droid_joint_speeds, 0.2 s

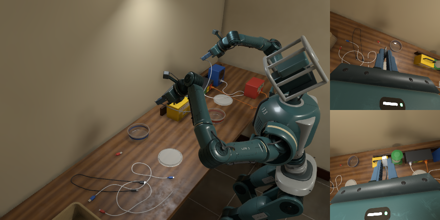R joints 130 53 -97 105 -98 82 56, 530 -253 401, 72 -5 -69, -7 -100 -1, 15. L joints 120 55 -85 103 -101 84 48, 539 264 403, 73 0 -68, 0 -100 1, 9. Torso joints 339. Base. Camera 40 1164 1087, 38 -72 -58, -88 -47 0

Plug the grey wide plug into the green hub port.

[0.00, 0.20, 0.09, -0.06, 0.06, -0.15, -0.45, 1.00, 0.04, -0.01, 0.03, -0.03, 0.04, 0.05, -0.03, 1.00, 0.000, 0.000, 0.000, 0.00]
